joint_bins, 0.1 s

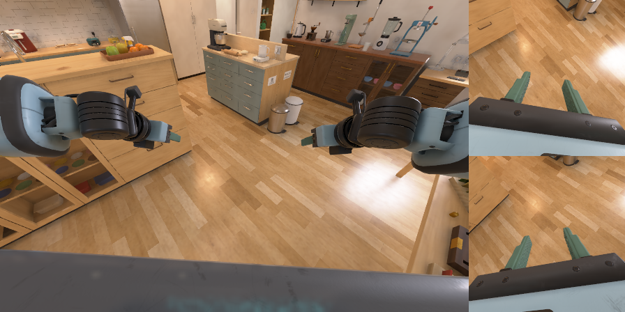R joints 108 58 -92 127 58 -71 -113, 491 -223 363, 66 10 -75, 14 -99 -1, 60. L joints 125 58 -112 128 59 -63 -108, 491 237 361, 66 -9 -74, -13 -99 0, 60. Torso joints 504. Base. Head 3 45. Camera 113 5 671, 70 4 -71, 5 -100 0

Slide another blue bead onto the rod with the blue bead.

128 128 128 128 128 128 128 138 128 128 128 128 128 128 128 138 128 150 133 123 128 128
